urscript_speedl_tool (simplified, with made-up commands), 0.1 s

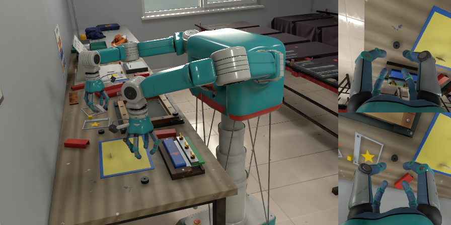R -350 535 1294, 0 100 0, -27 0 -96, 51, tips 0 -32 123, 32 0 123, 0 32 123, -32 0 123. L -122 538 900, 0 100 -1, -97 0 26, 50, tips 0 32 123, 32 0 123, 0 -32 123, -32 0 123. Base. Camera 672, -3 41 91, 100 6 0

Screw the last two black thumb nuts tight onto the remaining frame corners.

right: speedl(in_tool([-0.008, 0.010, 0.078, 0.00, 0.00, -1.36]), a=5)
right: rq_move(151)
right: set_thumb([0.000, 0.000, 0.000])
right: set_index([0.000, 0.000, 0.000])
right: set_middle([0.000, 0.000, 0.000])
right: set_ring([0.000, 0.000, 0.000])
left: speedl(in_tool([0.003, 0.000, 0.076, 0.02, 0.01, -1.39]), a=5)
left: rq_move(155)
left: set_thumb([0.000, 0.000, 0.000])
left: set_index([0.000, 0.000, 0.000])
left: set_middle([0.000, 0.000, 0.000])
left: set_ring([0.000, 0.000, 0.000])
set_base([0.000, 0.000, 0.00])
